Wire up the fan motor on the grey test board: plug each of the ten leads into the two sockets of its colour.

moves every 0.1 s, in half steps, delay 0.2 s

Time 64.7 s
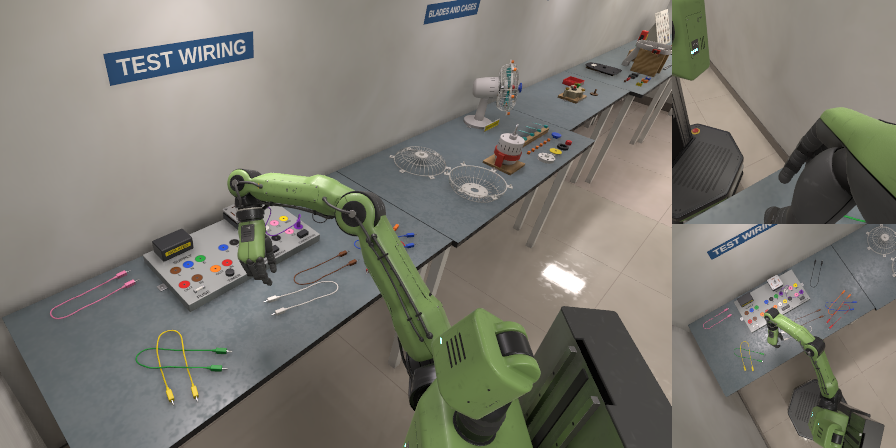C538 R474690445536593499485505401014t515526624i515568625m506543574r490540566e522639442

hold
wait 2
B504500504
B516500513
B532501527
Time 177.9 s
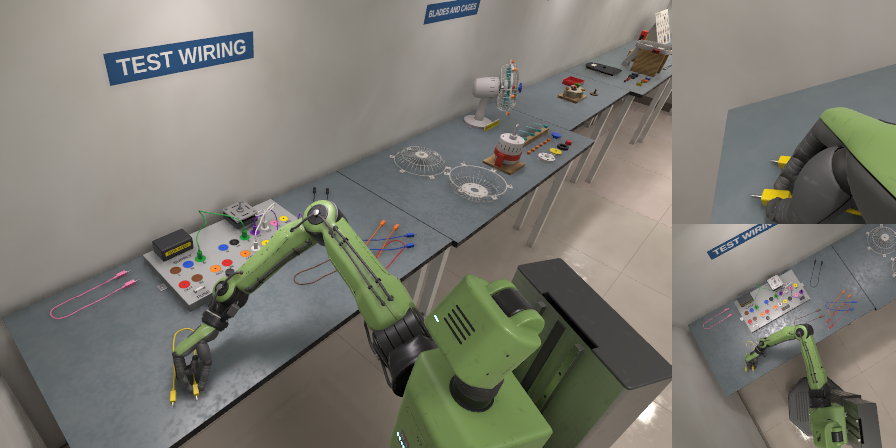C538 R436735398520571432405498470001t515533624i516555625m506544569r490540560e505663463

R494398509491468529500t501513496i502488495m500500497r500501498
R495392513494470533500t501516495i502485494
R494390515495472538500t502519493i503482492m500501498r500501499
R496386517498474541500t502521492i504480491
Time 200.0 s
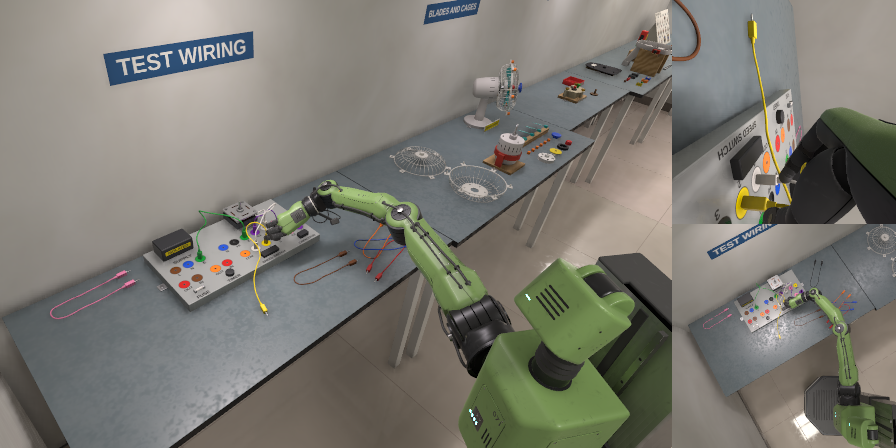C538 R467720521431568525456488411015t515525624i515568625m507544574r490540566e557673482

R508472494495494503500
R504476493495496503500
R501460480486496497500
R497442460474496487500
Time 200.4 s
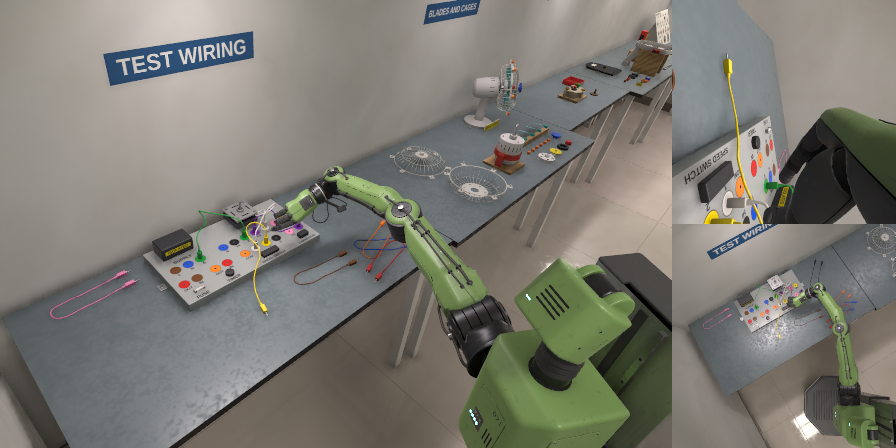C538 R472710519428569512466481408014t515526624i515568625m507544574r490540566e556671482

R500438434465492477500
R503446412460486470500
R506462402459484465500
R509476397463482460500
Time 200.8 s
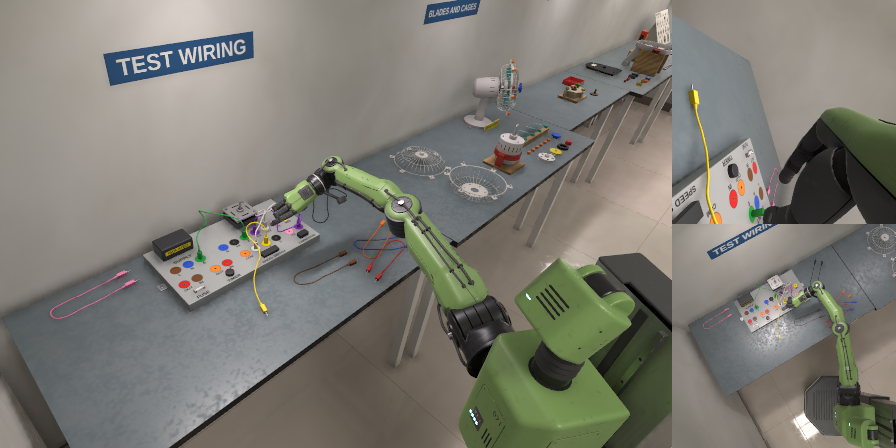C538 R472699509435576497467467411014t515526624i515568625m507544574r490540566e555666481

R512484394468482455500
R512488392473482452500
R513490390477484451500
R513490388481486450500
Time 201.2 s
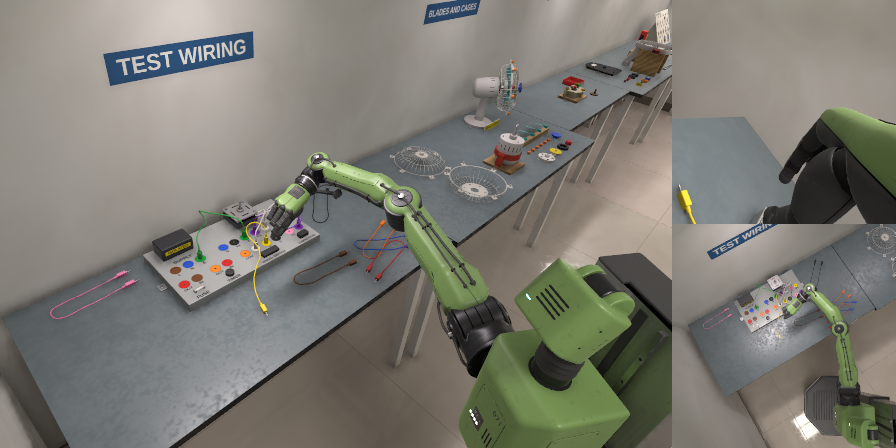C538 R474694486462587467466454418014t515526624i515568625m507544574r490540566e553660479

R511490389488490450500
R512492394494494451500
R512494400498496456500
R512496410501498461500
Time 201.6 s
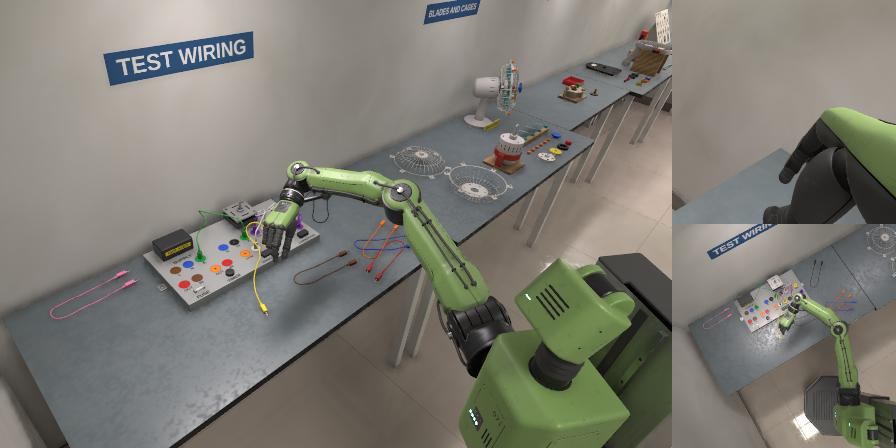C538 R478691461500588453457458420014t515526624i515568625m507544574r490540566e550653476

R510496426504500468500
R508498444504502476500
R505500470
R502500492
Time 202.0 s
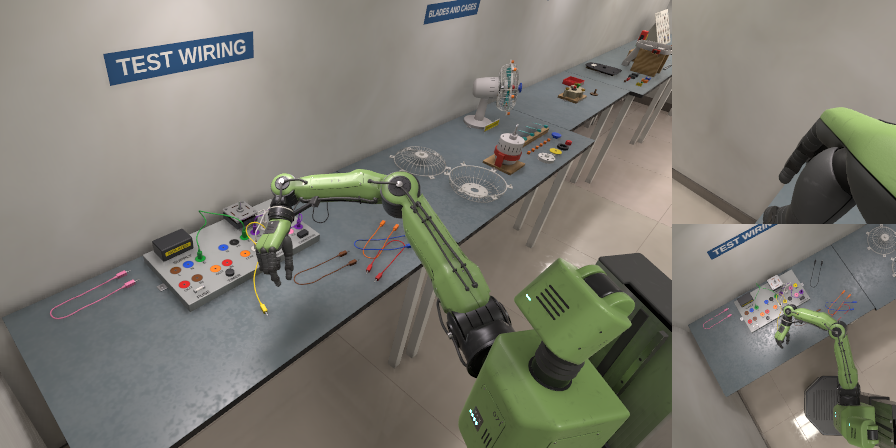C538 R482690442528584454448474419014t515526624i515568625m507544574r490540566e548645472

R500500500500500500500
hold
B501500499
B507500494
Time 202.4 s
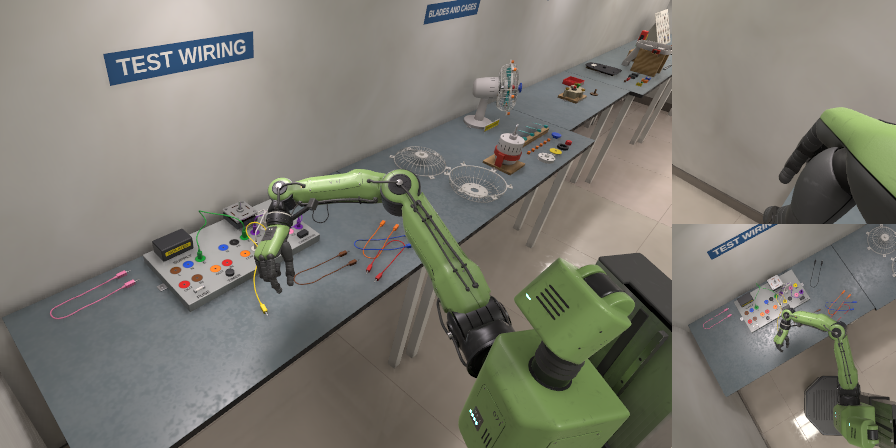C538 R483690438532583455446477419014t515526624i515568625m507544574r490540566e547644471

B518500485
B532499475
R496502501 B544499467
B552499461
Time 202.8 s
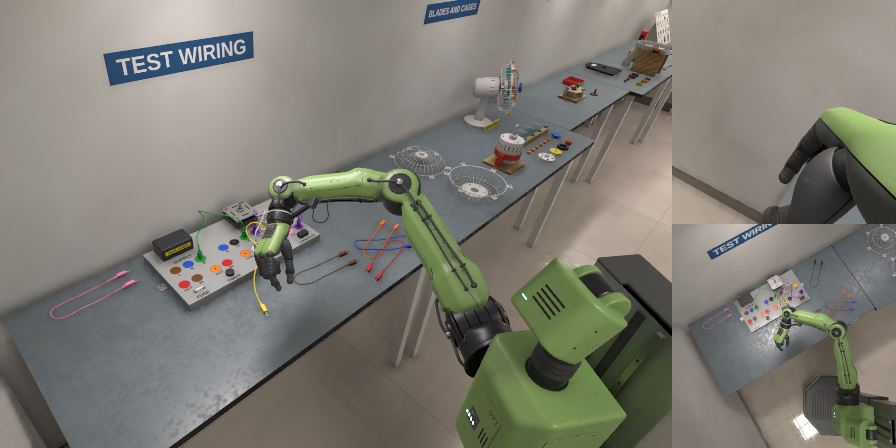C538 R482690440531583454444477420014t515526624i515568625m507544574r490540566e546643472

B557498456
B561498450
B561497450
B558498453
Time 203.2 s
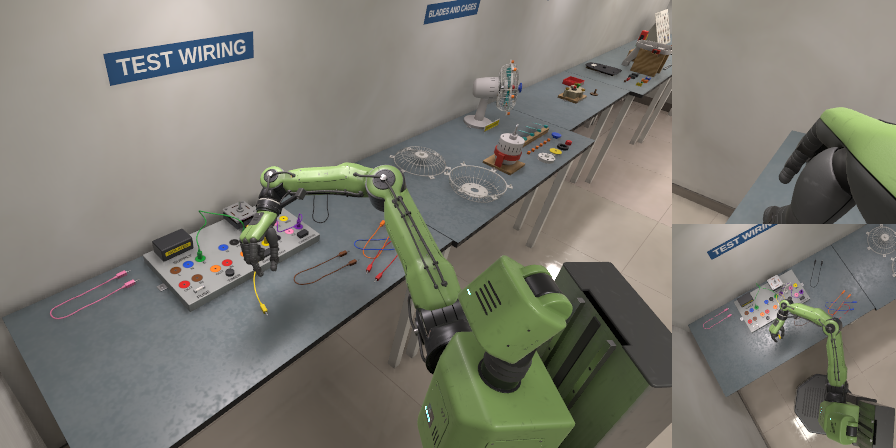C538 R470690452526583451435477428014t515526624i515568625m507544574r490540566e538644476

B552498458
B543499465
B532499473
B520499483
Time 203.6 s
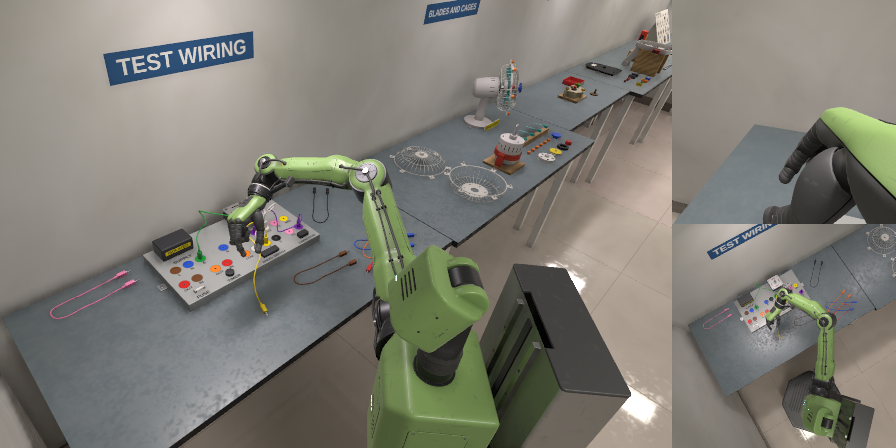C538 R458690468518583447425477438014t515526624i515568625m507544574r490540566e530644481

R503498497
hold
hold
hold
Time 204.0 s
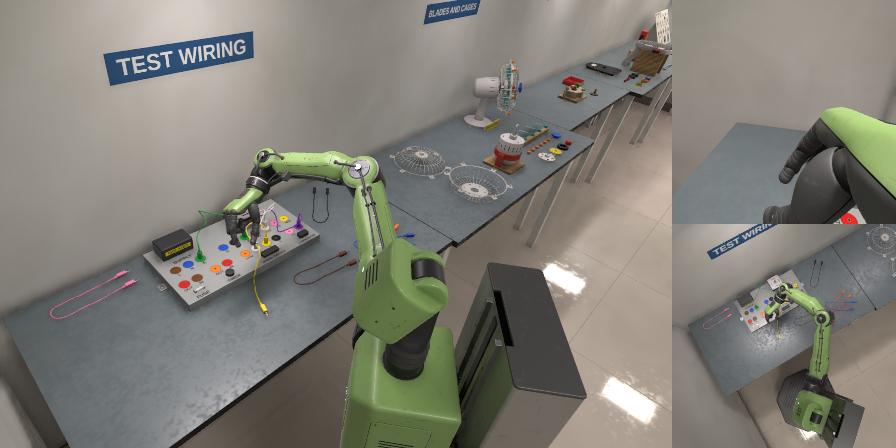C538 R454690474515583446422477442014t515526624i515568625m507544574r490540566e527644484

hold
hold
hold
hold
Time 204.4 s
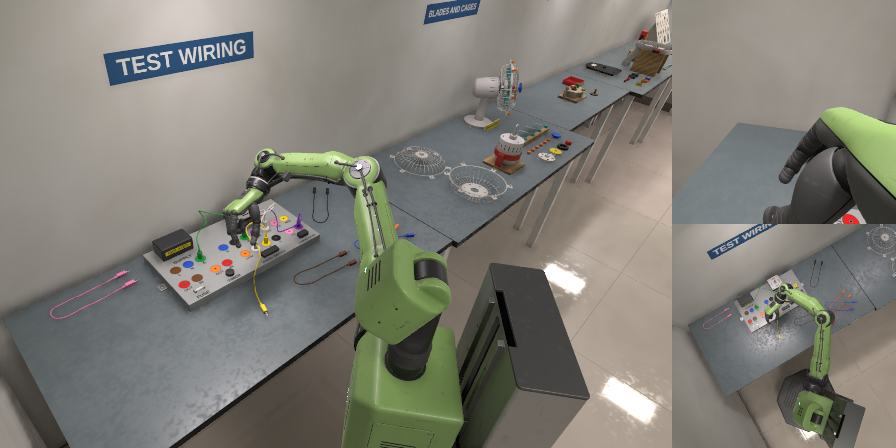C538 R455690474515583447422477442014t515526624i515568625m507544574r490540566e527644484

hold
R506520501496500501500
R511542505491502502500
R513564507489504501500
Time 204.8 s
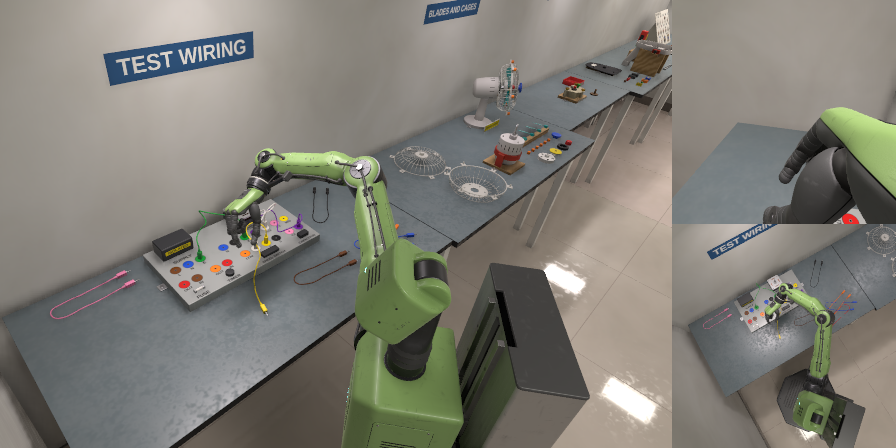C538 R455691474515583446422477442014t515526624i515568625m507544574r490540566e527643484

R515578506489506501500
R519588497488506497500
R519590488492506490500
R509578496500510484500
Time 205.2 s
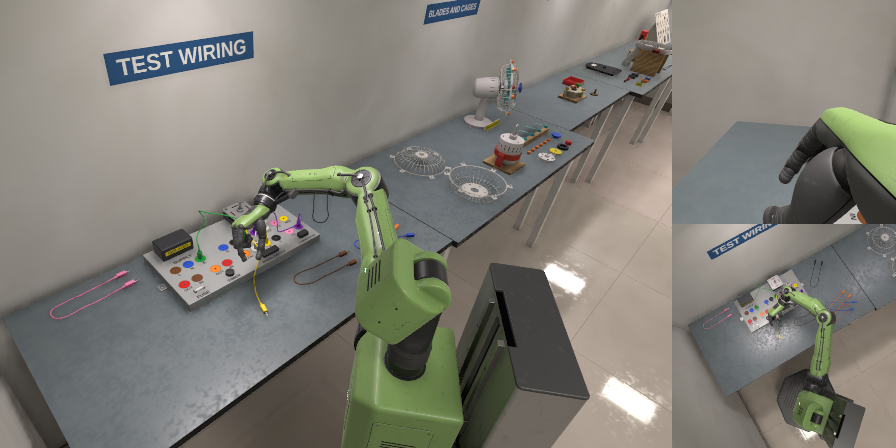C538 R458706475512578439420471447014t515526624i515568625m507544574r490540566e530653487

R498562510510514478500
R493544511512512478500
R493528504511508482500
R494514500507504489500
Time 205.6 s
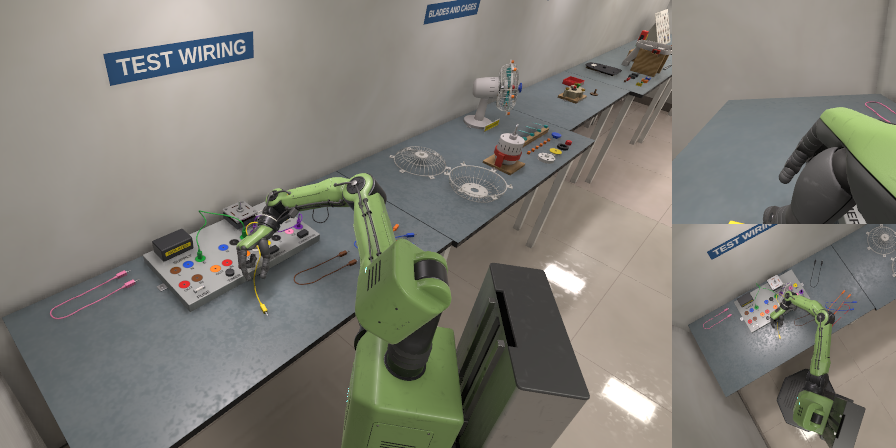C538 R460722475518577439413484454014t515526624i515568625m507544574r490540566e529658488

hold
hold
hold
R508508485497496495500
R515518471495494488500
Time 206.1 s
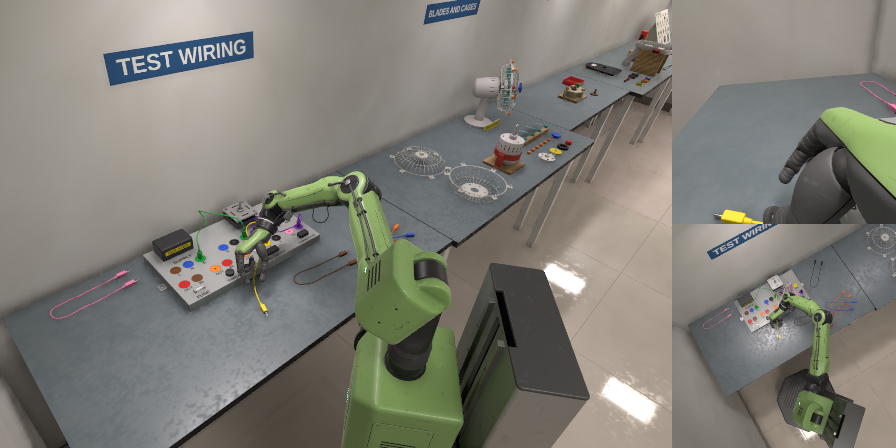C538 R460724475522578441411491455014t515526624i515568625m507544574r490540566e525656487

R520528460493494486500
R521536456495494486500
R520540462497496489500
R515538473
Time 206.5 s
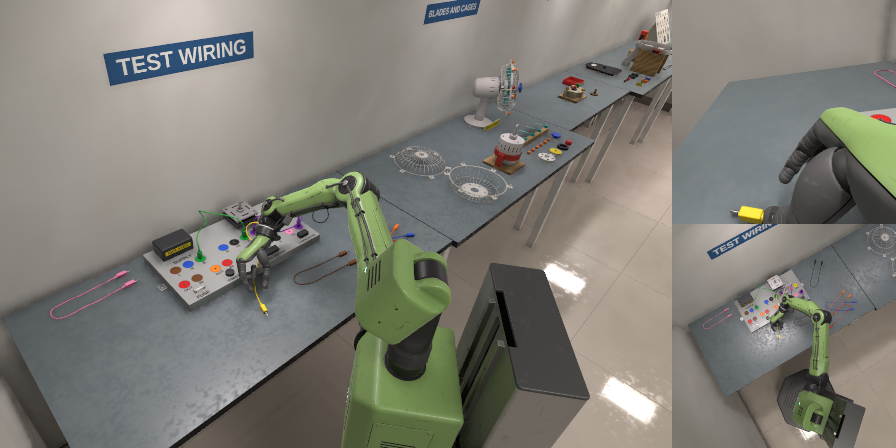C538 R463728470529574439412496453014t515526624i515568625m507544574r490540566e524657487

R508530483502500499500
R504522491
R501512496
hold
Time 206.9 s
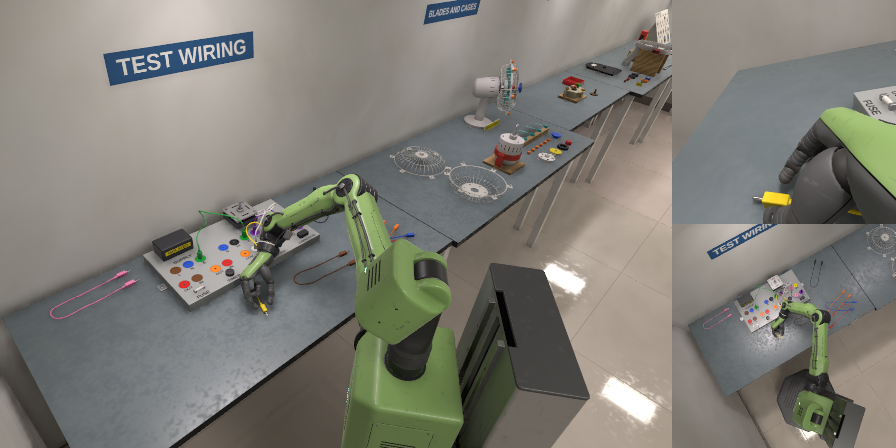C538 R466736463534572439413500451014t515526624i515568625m507544574r490540566e523658487

hold
Rt499505500i500495500
hold
Ri500494500
Rt500505500i501494500
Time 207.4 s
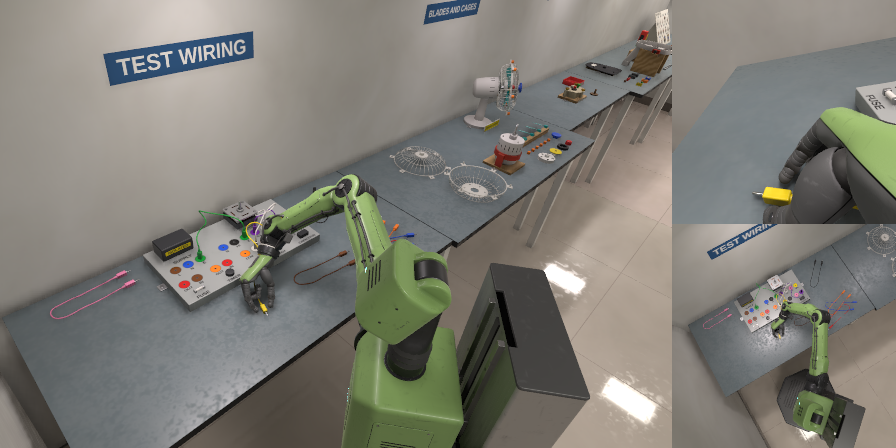C538 R467737463534572440413500451014t516527625i515567626m507544574r490540566e522659487

Rt500505500i501495500
Rt499506500i501494500
Rt499506500i500494500
Rt499506499i500496500
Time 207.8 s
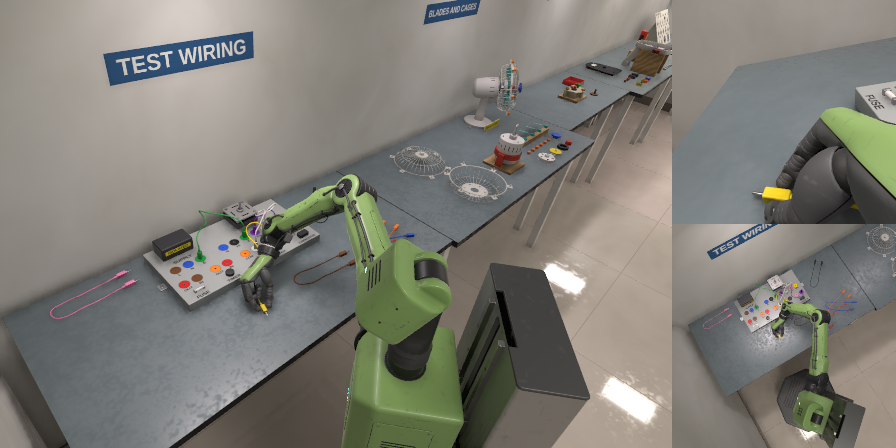C538 R467737463534572440413500451005t516532625i516560626m507544574r490540566e522659487

Rt499508497i501493497
Rt500518493i503483493m500500497r500500497
Rt502525489i505476488
Rt501517494i503484494m500500497r500500497
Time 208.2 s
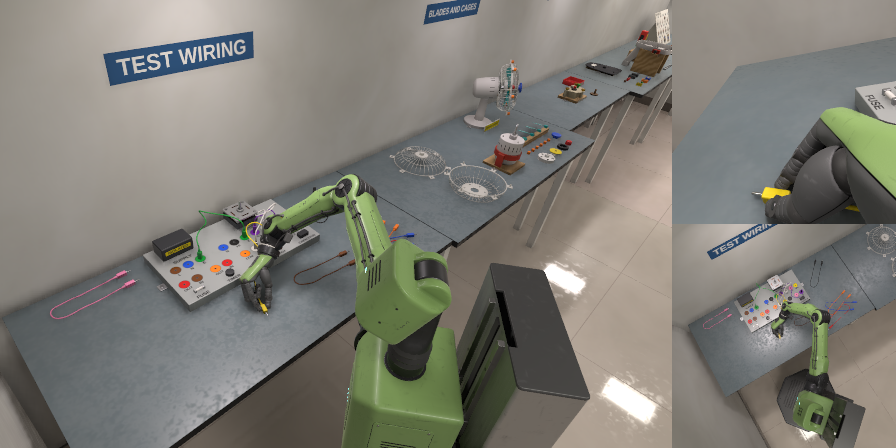C538 R467737463534572440413500451001t516534625i516557626m507544574r490540566e522659487

Rt500512496i502488495m500500497r500500497
Rm500500497r500500497
Ri502487495m500500497r500500497
Rm500500497r500500497
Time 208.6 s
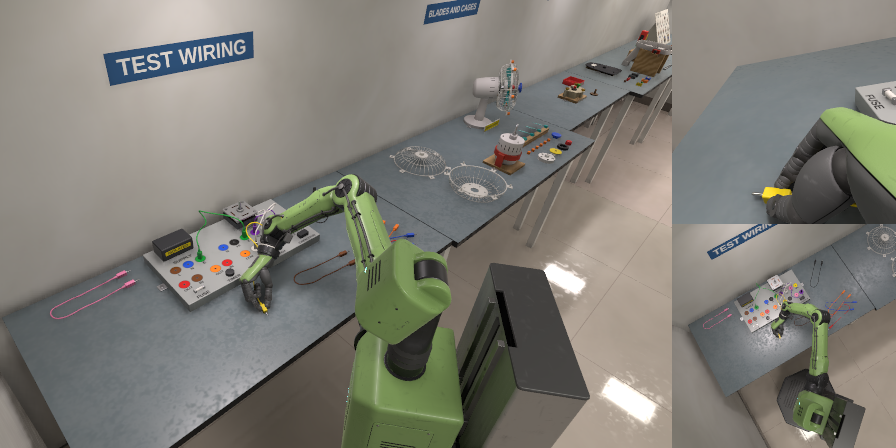C538 R467737463534572440413500451000t516536624i516557626m507544571r490540563e522659487

hold
Rm500500497r500501497
hold
Rt501512496m500500497
Rm500500497r499501499
hold
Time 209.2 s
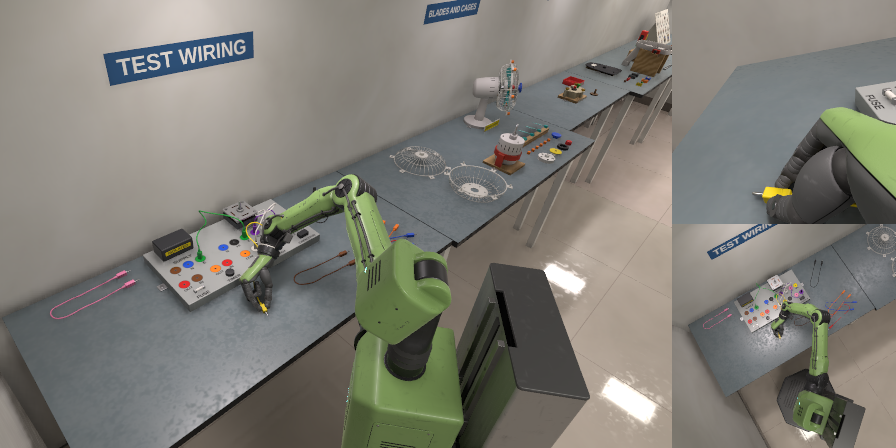C538 R467737463534572440413500451000t516535624i516557625m507544565r490541557e522659487

hold
R500474500497492505500m500501499r500501499
R499446504490484514500
R501422521490480524500
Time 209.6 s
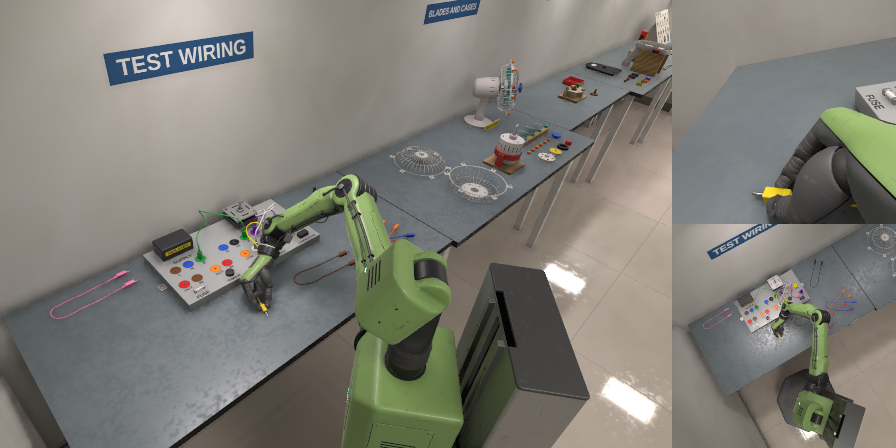C538 R467737463534572440413500451000t516535624i516557625m507544563r489542556e522659487

R504408542492476533500t501514496i503486495
R507414564497480538500t501516494i503483493
R510426577502486542500t501519493i503480492
R511438587507492545500t502522491i503478490
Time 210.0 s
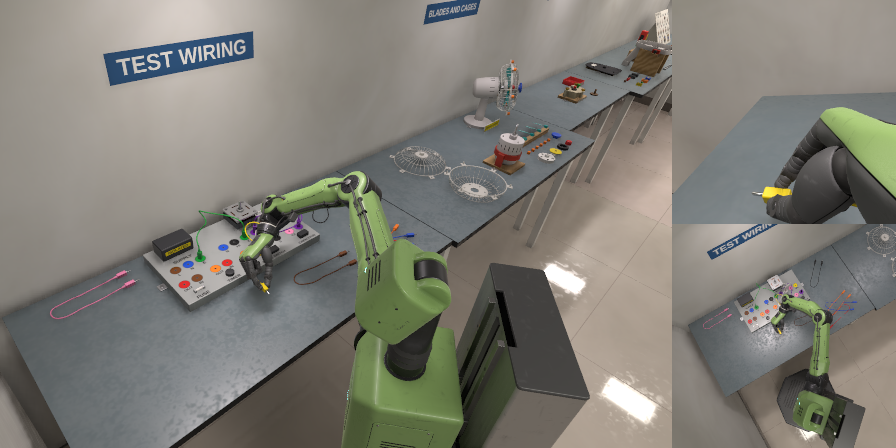C538 R466719470528575441424479438001t516536624i517557625m507545562r490543555e525656487

R514448592511498546500t503524490i505475489
R515458596518502546500t503526489i505473487
R514464600521506547500
R514472600528512546500
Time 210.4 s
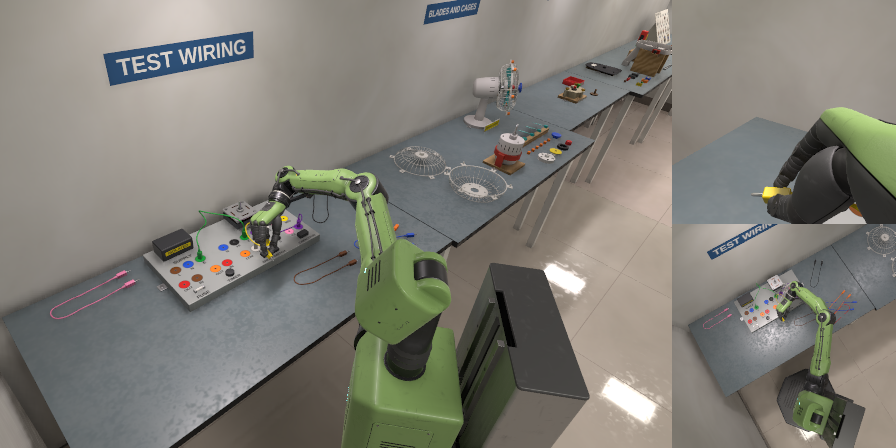C538 R468707489503585447438460433000t516536624i517557626m507545562r490543555e530658488

R514478602532514545500t504526489
R512486600537516542500
R510490599540518539500
R510496599543520533500
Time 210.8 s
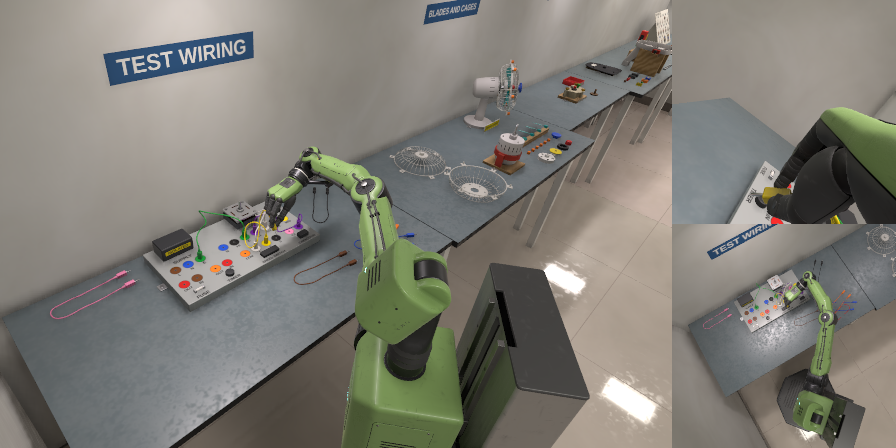C538 R470701513468589468447455429000t516536624i517557625m507545562r490543555e533661489

R509500597546522530500
R507504597548522524500
R507514595549522520500
R509536587548520516500
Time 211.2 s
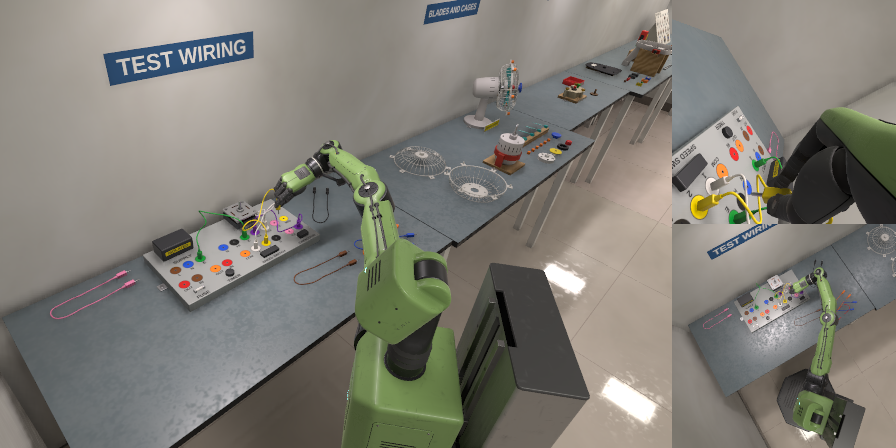C538 R471700536443582504446466423000t516536624i517557625m507545562r490543555e536664490

R510556575543518511500
R506572549532512504500
R504576524521506499500
R502562509513504499500
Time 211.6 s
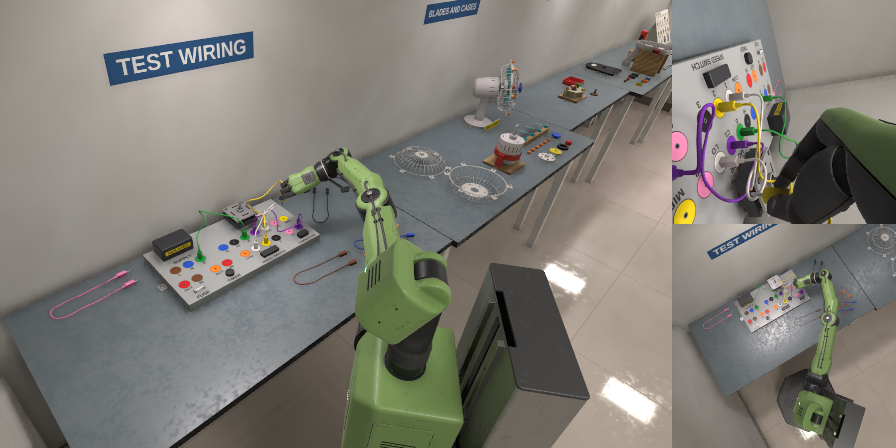C538 R473709554438569537437485423000t516536624i517557625m507545562r490543555e538669490

R501544502508502500500t504523491i504477489
R500524498t504520492i503479491
Rt503512496i502487495r500501500
Rt502512496i502488495
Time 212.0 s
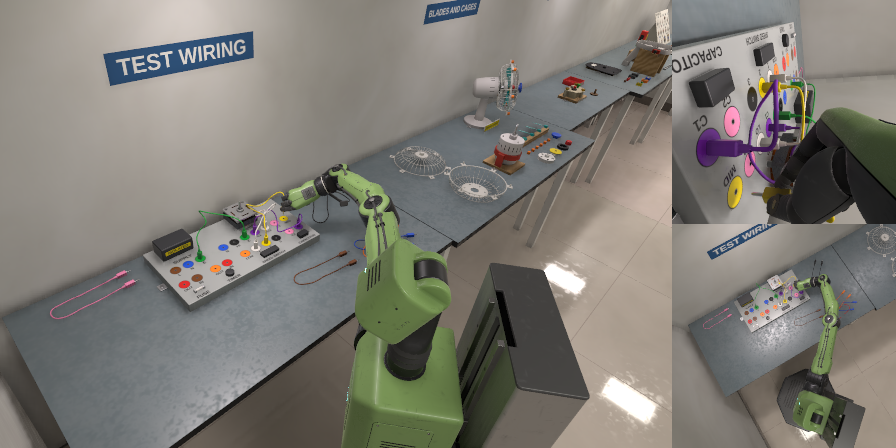C538 R474721557439566545436493424000t516536624i516557625m507545562r490543555e541674490

Rt501512496
hold
R500500500
R498506501500502500500
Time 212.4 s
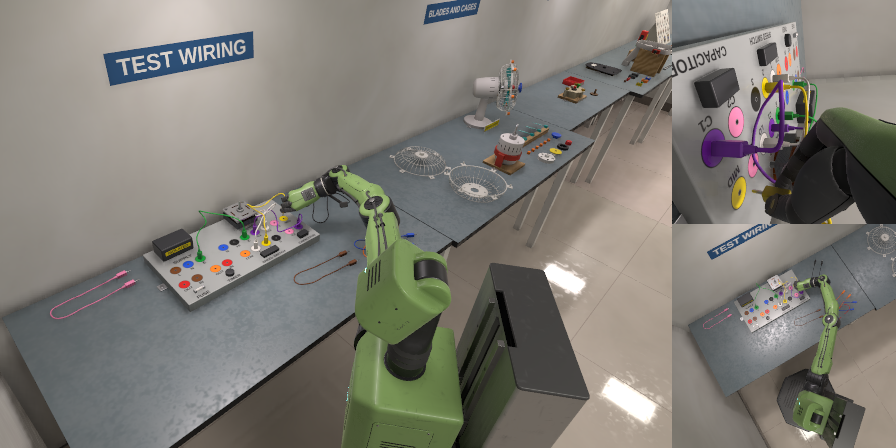C538 R474722557439566545436493424001t517535624i516557625m507545562r490544555e541675490

R497512503500506500500
R499512504
R500510500500502500500
R500508500500502500500
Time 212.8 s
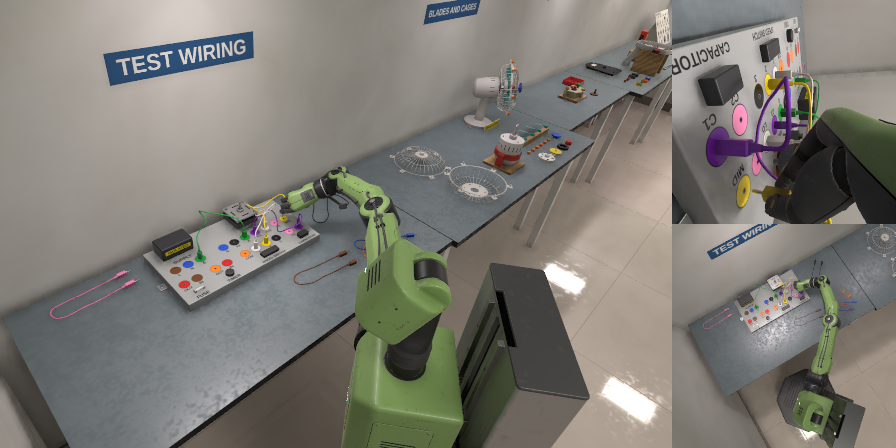C538 R473723557441566546434493425001t517535624i516557625m507545562r490544555e541675490

R500508500
R500508498
R500508498t500513496i502486495
R500510500500502500500t501516495i503483494
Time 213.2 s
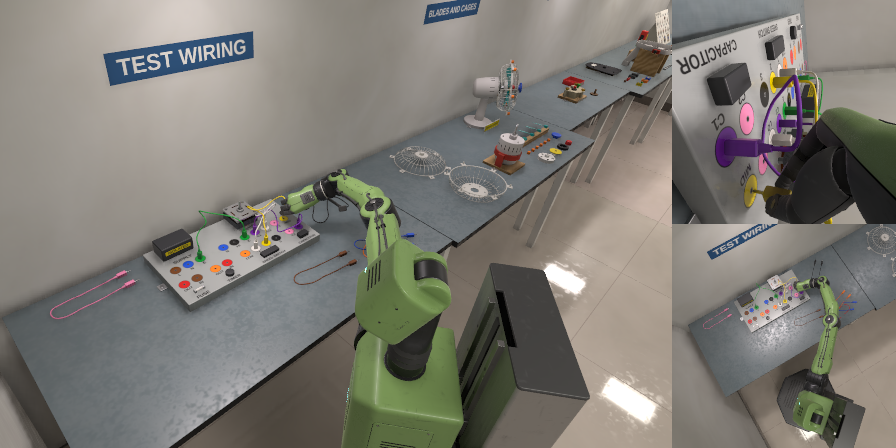C538 R473725557441566547433493426001t517536624i516557625m507545562r490544555e542676490

Rt502518493i504480492
R500510500t503521492i504477490
Rt504523491i503474488
Rt505525489i498474487
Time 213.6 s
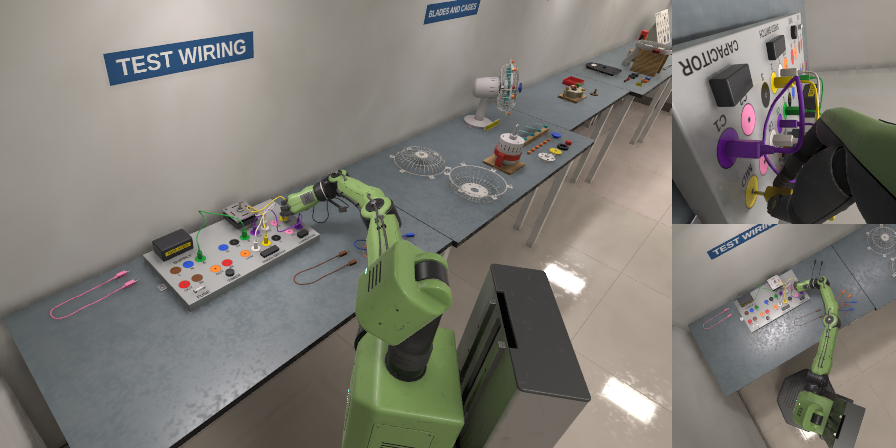C538 R473726557441566547433493426000t514537624i522557626m507545562r490544555e542676490

hold
Rt507519493i502480491
Rt507511497i501487495
R500496500
